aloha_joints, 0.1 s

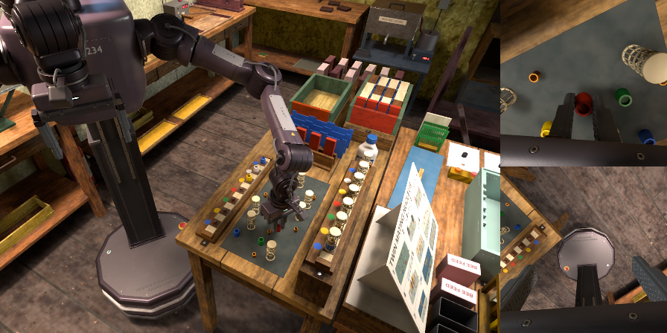R joints 165 0 -141 98 -24 68 -165, 444 -11 495, 0 0 -100, 0 -100 0, 110. L joints 48 56 -62 73 -74 -18 104, 483 399 54, 0 0 -100, 10 -99 0, 19. Torso joints 791. Base. Camera 986 46 864, -66 33 -68, 43 90 2
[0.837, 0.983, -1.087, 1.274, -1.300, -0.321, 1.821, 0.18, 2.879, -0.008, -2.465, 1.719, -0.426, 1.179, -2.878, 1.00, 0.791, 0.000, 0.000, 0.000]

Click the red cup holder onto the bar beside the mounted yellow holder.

[0.789, 1.118, -1.040, 1.514, -1.355, -0.303, 1.946, 0.08, 2.879, -0.008, -2.465, 1.719, -0.426, 1.179, -2.878, 1.00, 0.791, 0.000, 0.000, 0.000]
